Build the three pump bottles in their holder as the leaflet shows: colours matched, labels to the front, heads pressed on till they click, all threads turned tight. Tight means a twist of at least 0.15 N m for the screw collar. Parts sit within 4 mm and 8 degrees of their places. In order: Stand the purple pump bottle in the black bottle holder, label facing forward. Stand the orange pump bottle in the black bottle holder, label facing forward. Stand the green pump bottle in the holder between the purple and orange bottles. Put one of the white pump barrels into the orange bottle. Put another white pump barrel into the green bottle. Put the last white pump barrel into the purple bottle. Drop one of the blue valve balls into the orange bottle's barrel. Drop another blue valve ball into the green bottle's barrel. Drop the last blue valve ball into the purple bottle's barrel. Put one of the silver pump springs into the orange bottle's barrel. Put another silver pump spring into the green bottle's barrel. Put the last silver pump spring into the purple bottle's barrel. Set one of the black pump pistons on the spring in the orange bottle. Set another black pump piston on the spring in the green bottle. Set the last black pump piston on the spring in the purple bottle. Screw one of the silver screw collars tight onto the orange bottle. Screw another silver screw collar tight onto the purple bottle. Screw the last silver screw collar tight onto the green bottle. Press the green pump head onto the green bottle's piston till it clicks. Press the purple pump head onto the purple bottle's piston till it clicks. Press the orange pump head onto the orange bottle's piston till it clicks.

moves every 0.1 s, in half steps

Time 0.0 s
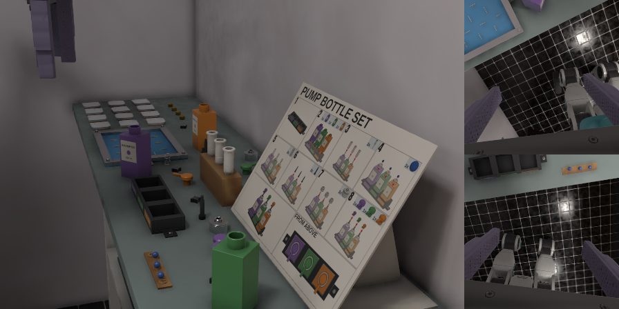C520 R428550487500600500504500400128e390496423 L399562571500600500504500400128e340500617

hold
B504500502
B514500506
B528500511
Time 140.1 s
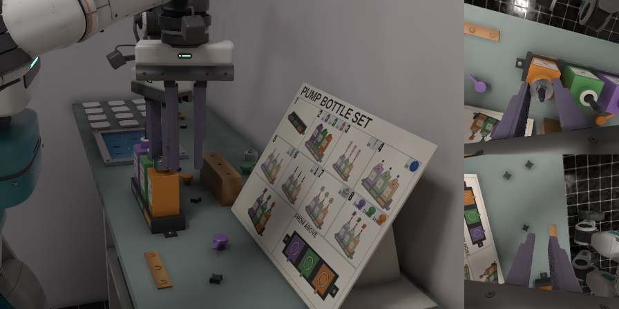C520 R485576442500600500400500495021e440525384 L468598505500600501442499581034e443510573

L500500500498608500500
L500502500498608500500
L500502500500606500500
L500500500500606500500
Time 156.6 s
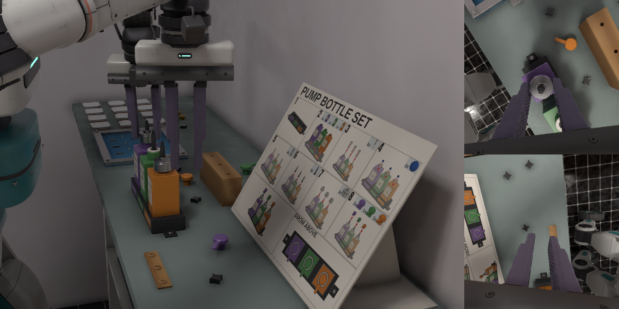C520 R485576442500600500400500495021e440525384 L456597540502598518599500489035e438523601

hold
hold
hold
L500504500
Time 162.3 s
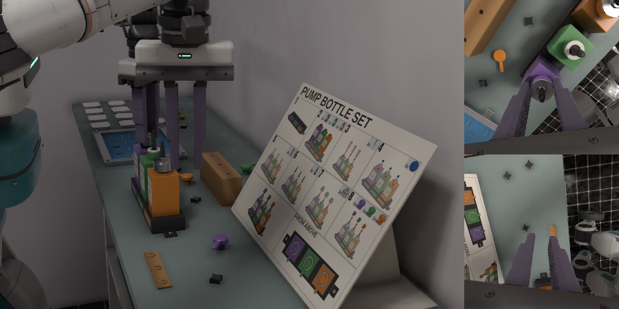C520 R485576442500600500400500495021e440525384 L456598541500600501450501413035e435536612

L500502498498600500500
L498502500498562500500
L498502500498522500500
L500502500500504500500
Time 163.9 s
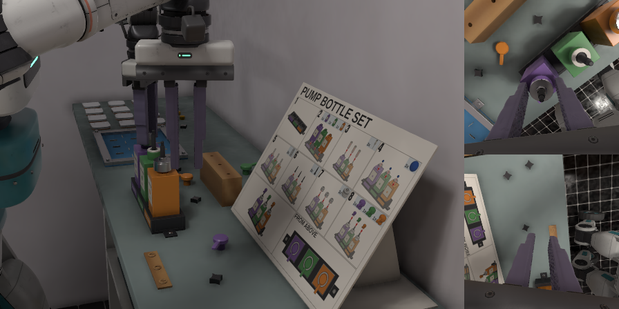C520 R485576442500600500400500495021e440525384 L456598541501600500488500401043e434534612

L498500500500394500500
L500500500500394500500e496484501
L500500500498394500500
L500498500498394500500
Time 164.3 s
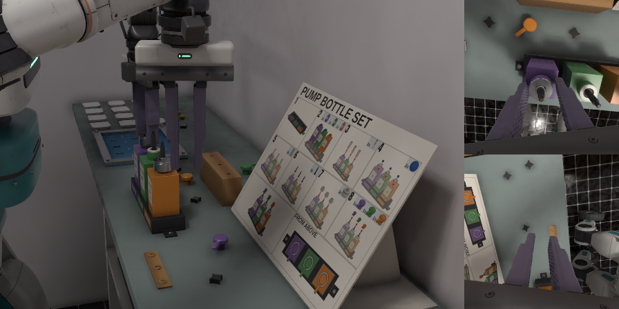C520 R485576442500600500400500495021e440525384 L456598541500600500555500417043e433531612

L500498500500394500500
L500500500500394500500e497480495
L500500500500394500500
L500500500500394500500
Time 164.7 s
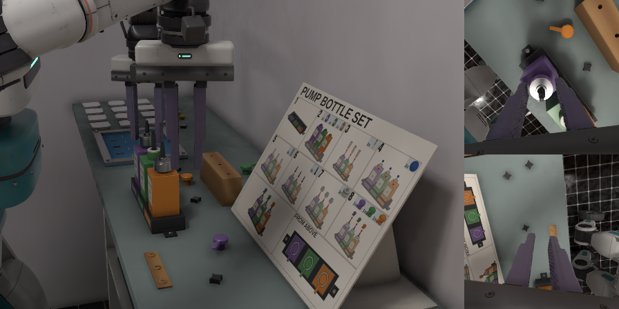C520 R485576441500600500400500495021e440525384 L456598541500600500600500492043e433528612

L500500500500394500500
L500500500500394500500e494478499
L500500500500394500500
L500500500500394500500
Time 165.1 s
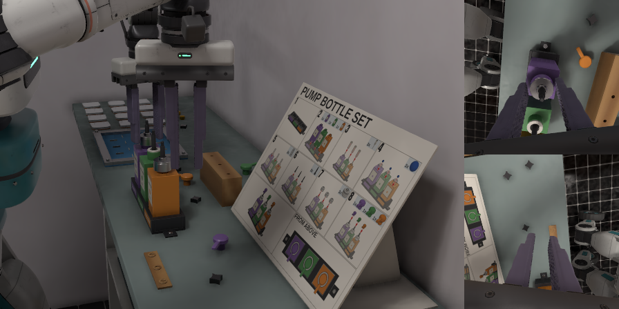C520 R485576442500600500400500495021e440525384 L456598541500600500574500567043e432524611

L500500500500394500500
L500500500500394498500
L500500500500394498500e493478495
L500500500500394500500
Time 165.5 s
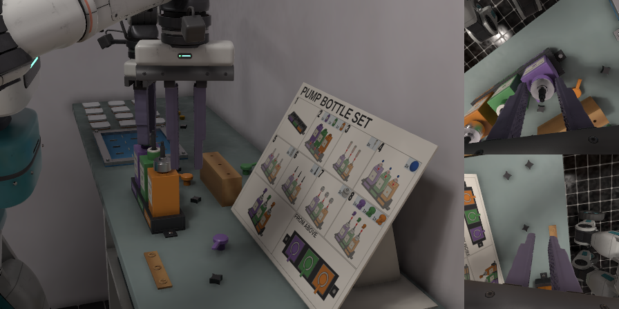C520 R485576442500600500400500495021e440525384 L456598541500600500503500600043e431520611

L500498500500394500500
L500500500500394500500
L500500500500394500500e494476491
L500500500500394500500
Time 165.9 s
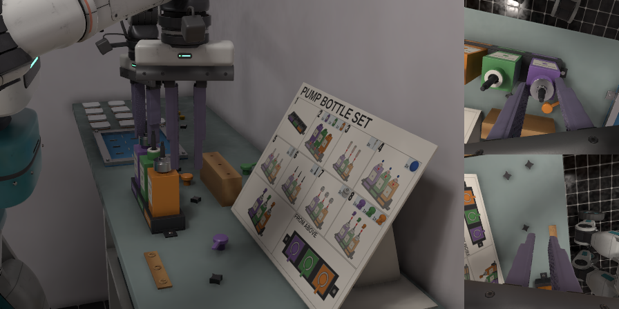C520 R485576442500600500400500495021e440525384 L456598541500600500430500571043e429516609

L500500500500394500500
L500500500500396500500
L500498500500426500500
L500500500500470500500
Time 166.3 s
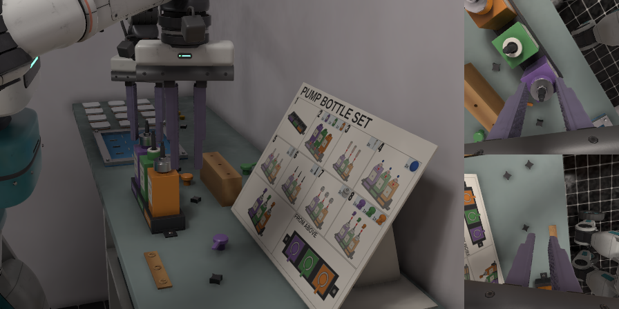C520 R485576442500600500400500495021e440525384 L456598541500600500400500508043e428512608

hold
L500500500500500500481
hold
hold
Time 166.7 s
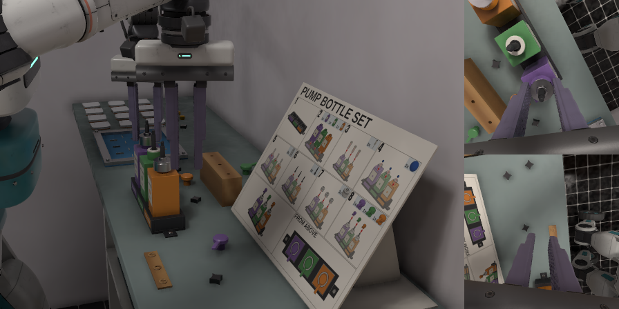C520 R485576442500600500400500495021e440525384 L456598541500600500400500505035e428512608

hold
L500500500500502500500
L500500500500534500500e500502502
L500500500500576500500
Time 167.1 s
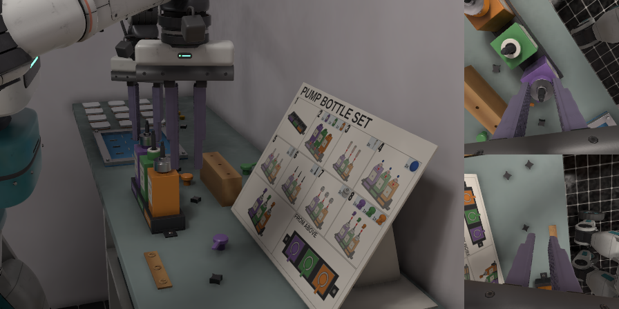C520 R485576442500600500400500495021e440525384 L456598541500600500403500524034e428512608

L500500500500600500500
L500500500500606500500
L500500500500608500500
L500500500500608500500e506520507
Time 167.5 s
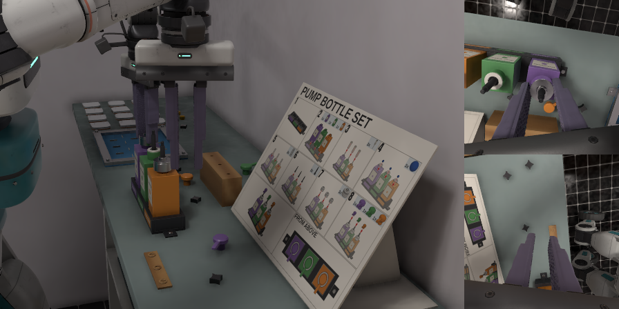C520 R485576442500600500400500495021e440525384 L456598541500600500450500587034e430517610

L502500500500606500500
L502500500500606500500
L500500500498608500500
L500502500498608500500e501516506
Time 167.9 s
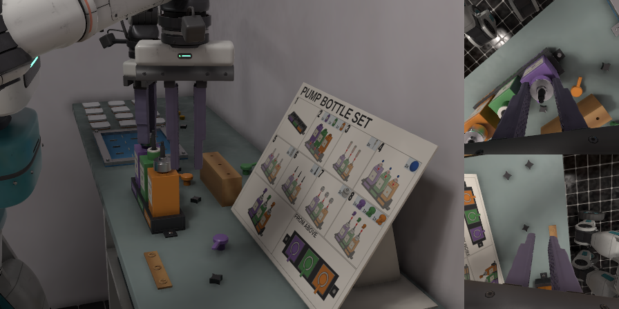C520 R485576442500600500400500495021e440525384 L456598541500600500519500598034e431522611

L500502498500608500500
L500500498500608500500
L500500498498606500500
L500502500498606500500
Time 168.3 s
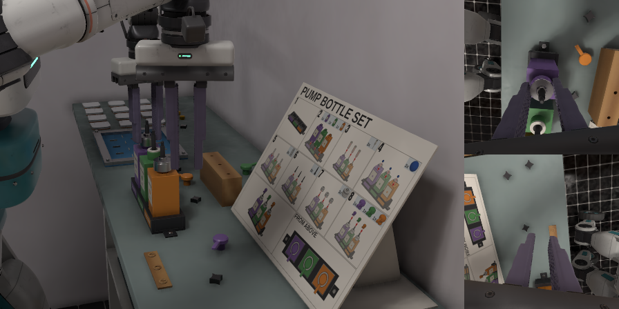C520 R485576442500600500400500495021e440525384 L456598541500600500589500545034e432526612

L500500500500608500500e503512503
L502500500500608500500
L500502498500608500500
L500502498498606500500
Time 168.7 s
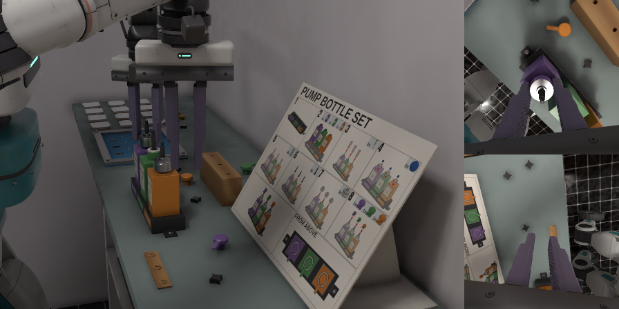C520 R485576442500600500400500495021e440525384 L456598541500600501594500465034e433529612

L500502500498606500500e500512502
L500502500498608500500
L500502498500608500500
L502500498500608500500
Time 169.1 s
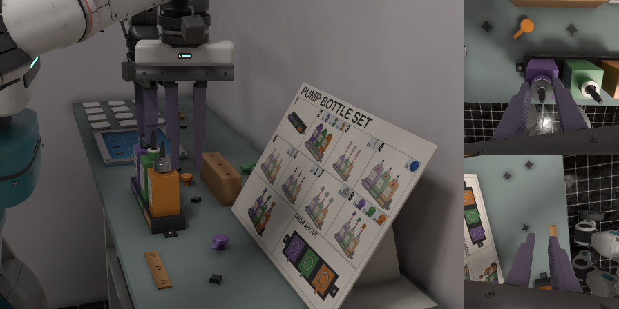C520 R485576442500600500400500495021e440525384 L456599541500600501539501408034e434533612

L502500498498608500500e502510500
L502502500498606498500
L500500500498606498500
L500500500500608500500
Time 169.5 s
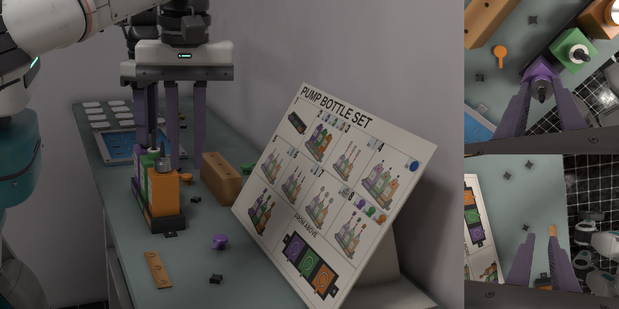C520 R485576442500600500400500495021e440525384 L456599541500600500460500409034e434536612

L500500498500608500500
L500500498500606500500e502508500
L500500500500576500500
L500500500500532500500
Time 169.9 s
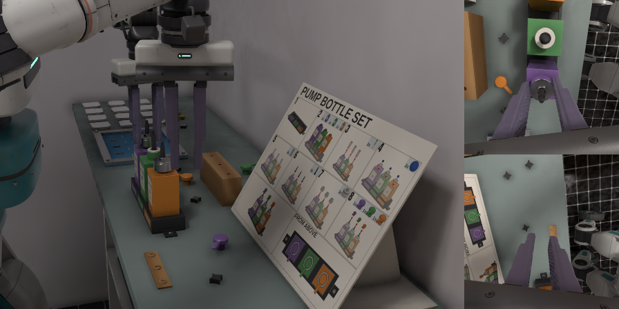C520 R485576442500600500400500495021e440525384 L456599541500600500413500451034e435538612

hold
hold
L500500500498500500510
L500500500498500500509
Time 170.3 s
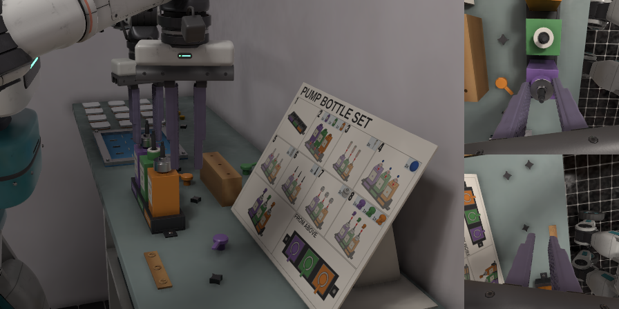C520 R485576442500600500400500495021e440525384 L456599541500600500412500452034e435538612

hold
hold
L500500500500486500500
L500500500500448500500
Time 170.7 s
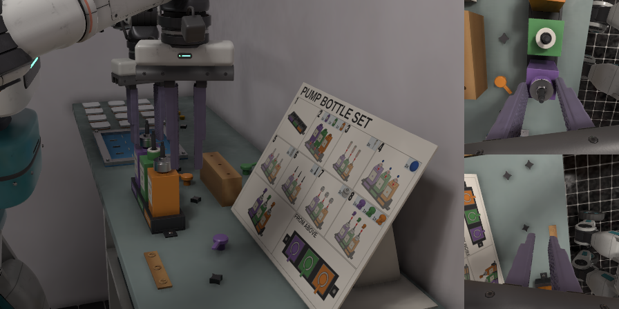C520 R485576442500600500400500495021e440525384 L456599541500600500418500443043e434538613

L500500500500414500500
L500500500500402500500e498484498
L500500500500400500500
L500500500500398500500
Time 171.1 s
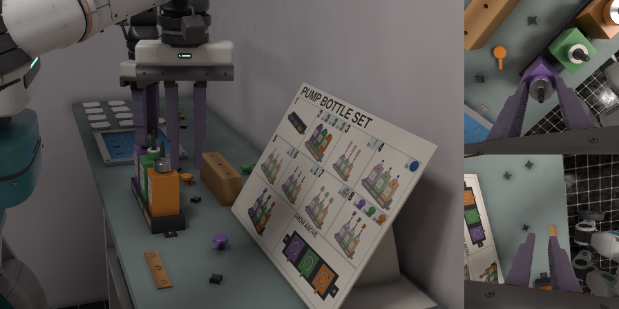C520 R485576442500600500400500495021e440525384 L456599541500600500477500403043e434535612

L500500500500398500500
L500500500500400500500e498484498
L498500500500400500500
L500500500500400500500
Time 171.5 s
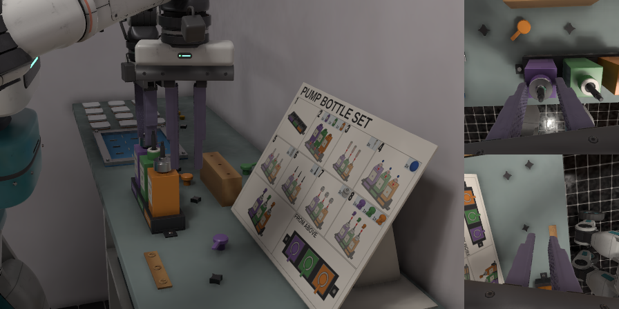C520 R485576442500600500400500495021e440525384 L456599541500600500551500414043e434533612

L500500500498398500500
L500500500498398500500e496484499
L500500500500400500500
L500498500500400500500
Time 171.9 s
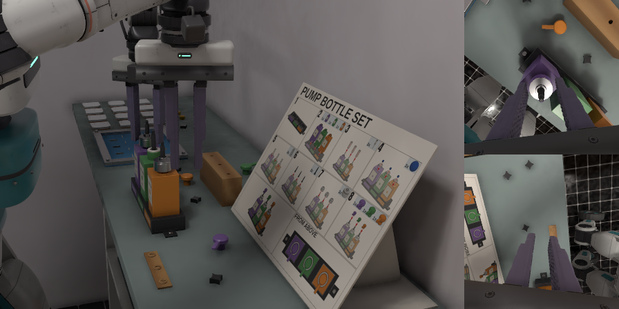C520 R485576442500600500400500495021e440525384 L456599541500600500597500474043e433530612

L500500500500400500500
L500500500500398500500
L500500500500398500500e495480497
L500500500500400500500
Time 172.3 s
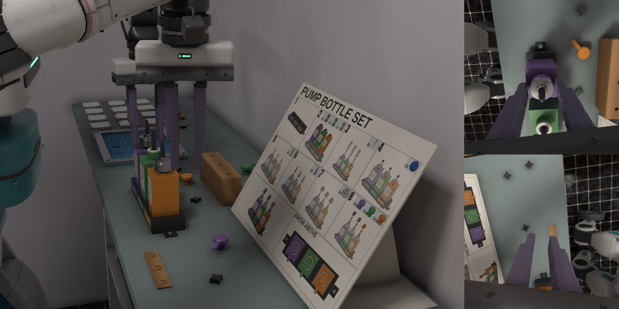C520 R485576442500600500400500495021e440525384 L456599541500600500587500549043e432527612

L500500500500400500500
L500500500500398500500
L500500500500412498500
L500500500500450500500
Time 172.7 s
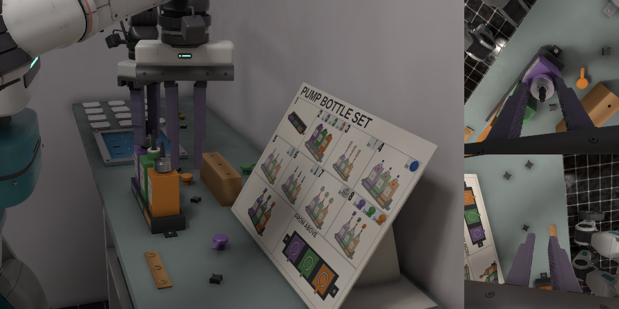C520 R485576442500600500400500495021e440525384 L456599541500600500541500591043e432524611

L500500500
hold
L500500500500502500480
hold
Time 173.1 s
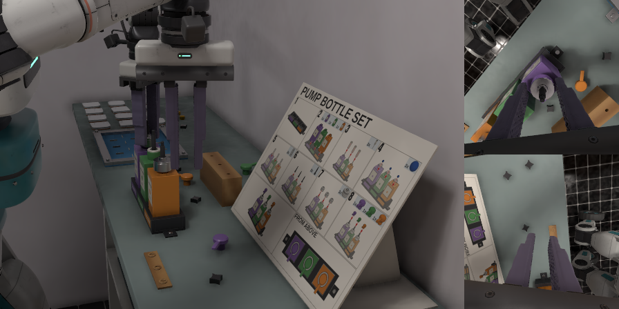C520 R485576442500600500400500495021e440525384 L456599541500600500535500594043e432524611

hold
hold
hold
hold
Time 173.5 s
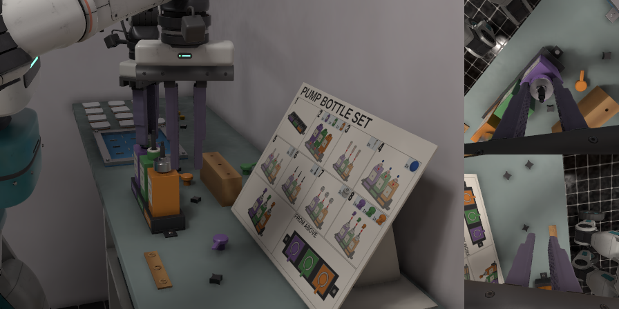C520 R485576442500600500400500495021e440525384 L456599541500600500535500594035e432524611

L500500500500512500500e498494500
L500500500500552500500
L500500500500588500500
L500500498500600500500
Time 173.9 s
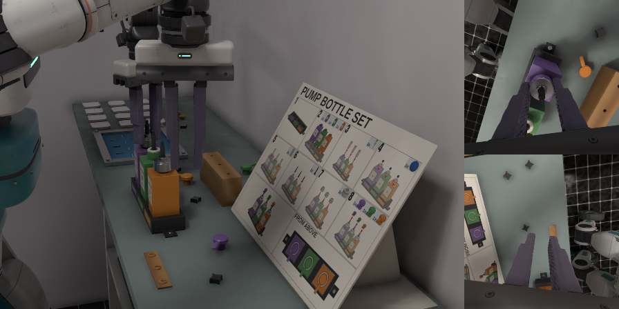C520 R485576442500600500400500495021e440525384 L456599541500600500573500568035e432525611

L500500500500602500500
L500500500498604500500e501512504
L500500500498604500500
L500500500500604500500
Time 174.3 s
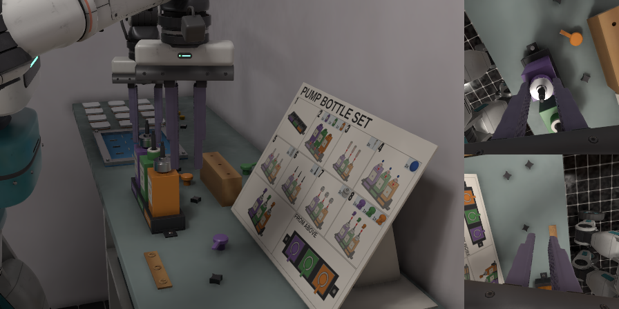C520 R485576442500600500400500495021e440525384 L456599541500600500600500506035e433528612

L500500498500604500500
L502500498500602500500
L502500500500602500500e501510504
L500500500498604500500
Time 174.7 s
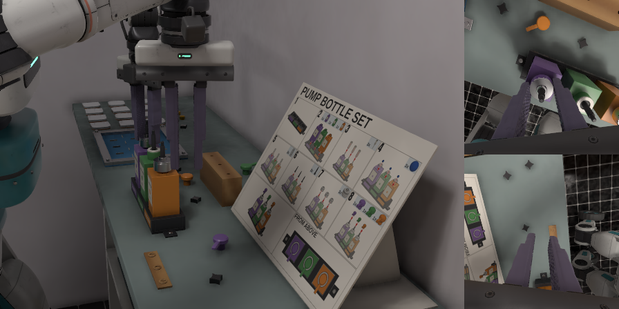C520 R485576442500600500400500495021e440525384 L456599541500600500568500427035e434531612

L500500500498604500500
L500500500500604500500
L500500498500604498500e502510500
L500500498500602500500
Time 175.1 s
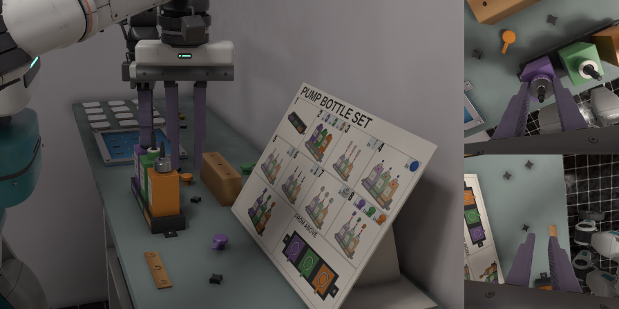C520 R485576442500600500400500495021e440525384 L456599541500600501496501400035e434535612

L502500500500590500500
L502500498498552500500
hold
hold
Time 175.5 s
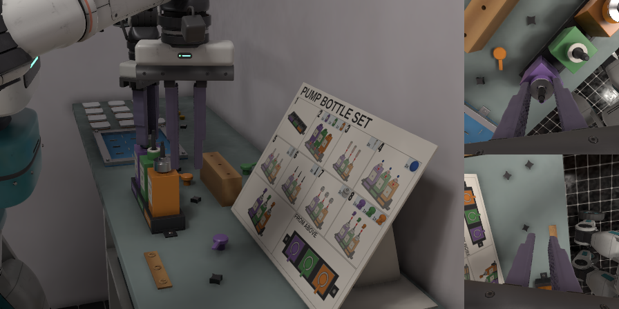C520 R485576442500600500400500495021e440525384 L456599541500600500465500406035e434536612

hold
hold
L500500500498526500500
L500500500498546500500e498498500
L500500500500534500500
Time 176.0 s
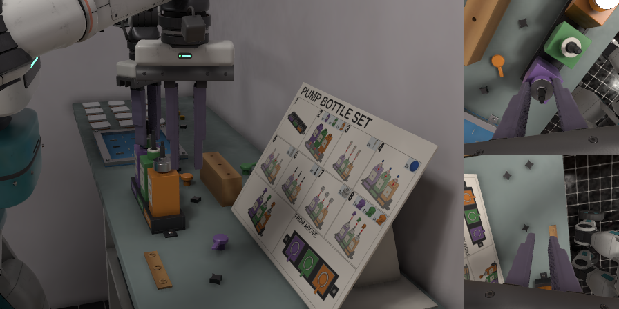C520 R485576442500600500400500495021e440525384 L456599541500600500450500413034e434536613

L498500498
L498500498500506500500
hold
L498500500500504500510
L498500500500504500509
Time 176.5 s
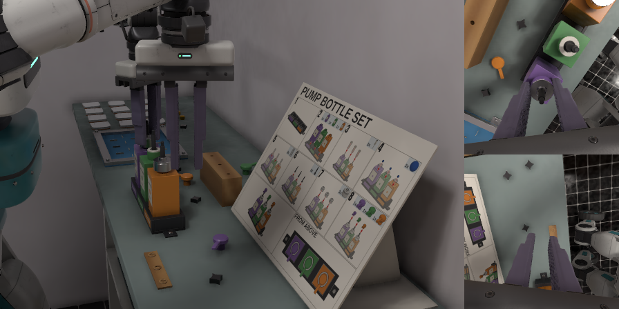C520 R485576442500600500400500495021e440525384 L456599541500600500446500416034e434536613

hold
L500500500
hold
hold
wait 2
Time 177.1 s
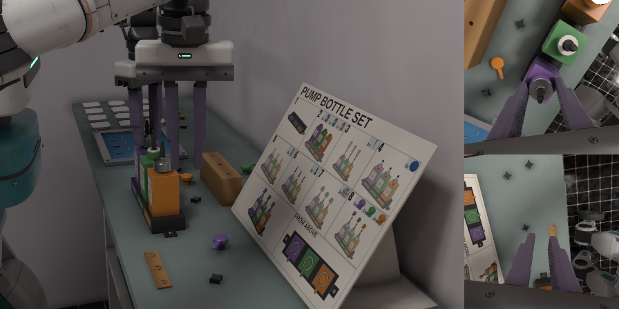C520 R485576442500600500400500495021e440525384 L456599541500600500445500416043e434536613

L500470500
L498440498500498500500
L486426493500486502500
L479428488503472505500
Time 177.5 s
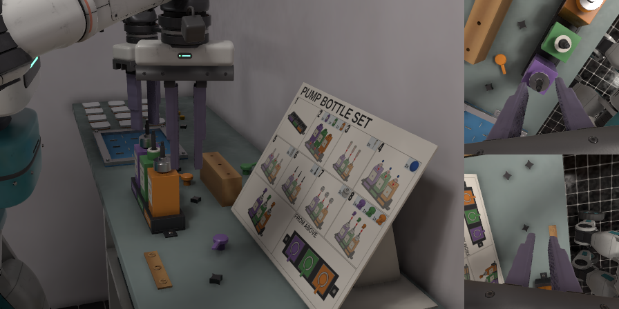C520 R485576442500600500400500495021e440525384 L455589540500600500449500414043e434531612

L504454489504456507500
L537484492504444509503
L557508500502438510500e514496479
L562520505500436510500e513502483
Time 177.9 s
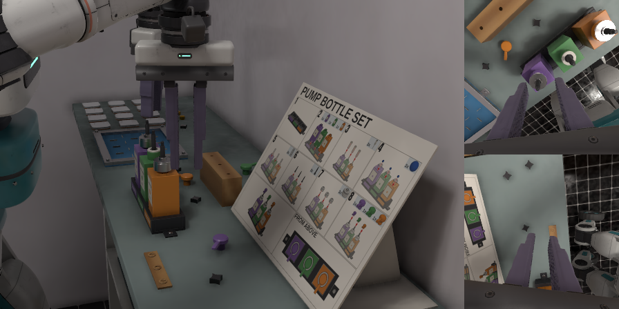C520 R485576441500600500400500495021e440525384 L461583538493600501486500401043e436527606

L560524506500438510500
L559524506500438508500
L557524506497438507500
L557526506495438507500
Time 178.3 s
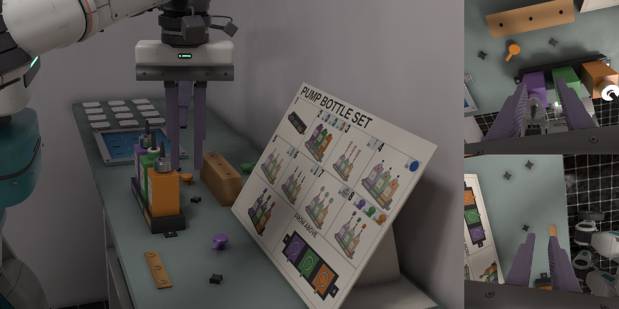C520 R485576441500600500400500495021e440525384 L474588540486599495534500406046e439530604

L555526507495438507500
L554526505495438507503
L554526503493438508500
L554528503493438506500
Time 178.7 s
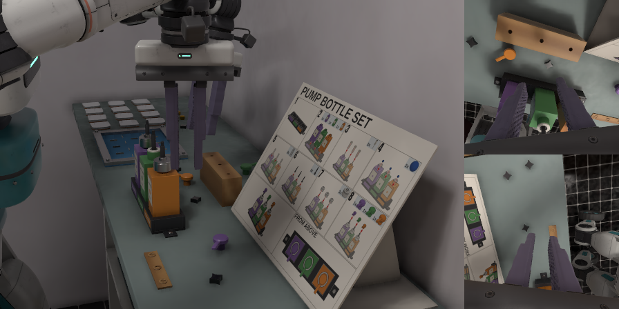C520 R485576442500600500400500495021e440525384 L484593541484598485569501428046e441534602

L557528506493438504500e499514504
L557528506490438502500e499512506
L557530506490438502500
L557532508490438502500
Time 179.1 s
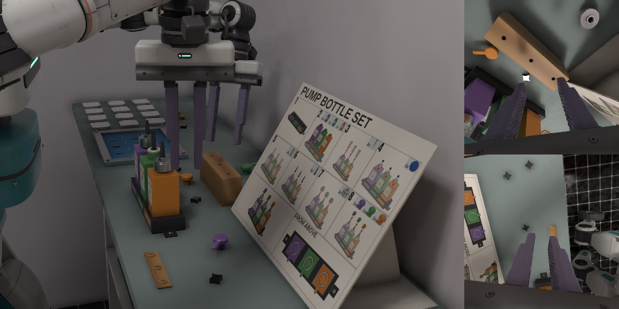C520 R485576442500600500400500495021e440525384 L498601542492595471597501474049e441538603

L559532510490438500500
L559534510489438498500
L562538511491438496500
L562540513491438496500
